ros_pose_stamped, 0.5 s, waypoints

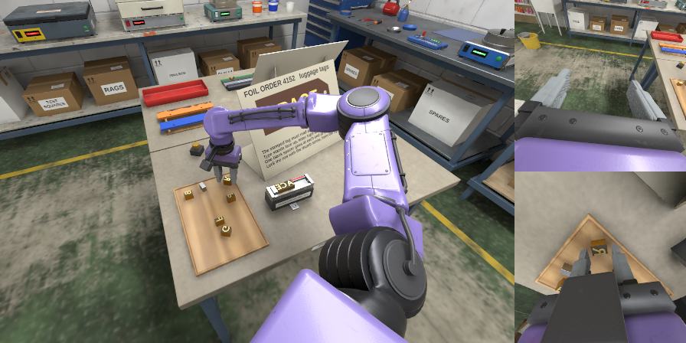R 505 -390 908, 0 1 -100, -88 -47 0, 37. L 422 333 1236, 89 -29 -34, -35 -93 -12, 94. Base. Head -50 46. Camera 102 -62 1457, 45 -54 -71, -77 -64 0
right_pose: {position: {x: 0.5049, y: -0.3899, z: 0.9083}, orientation: {x: -0.858, y: 0.514, z: 0.004, w: 0.002}}
right_gripper: {position: 0.0375}
left_pose: {position: {x: 0.4216, y: 0.3331, z: 1.2357}, orientation: {x: 0.800, y: -0.179, z: 0.571, w: 0.053}}
left_gripper: {position: 0.0940}
base: {forward: 0.0000, left: 0.0000, turn_left: 0.000}
head: {pan: -0.872, tilt: 0.794}

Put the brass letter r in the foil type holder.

right_pose: {position: {x: 0.5050, y: -0.3899, z: 0.9001}, orientation: {x: -0.858, y: 0.514, z: 0.003, w: 0.003}}
left_pose: {position: {x: 0.4215, y: 0.3334, z: 1.2356}, orientation: {x: 0.799, y: -0.178, z: 0.571, w: 0.053}}
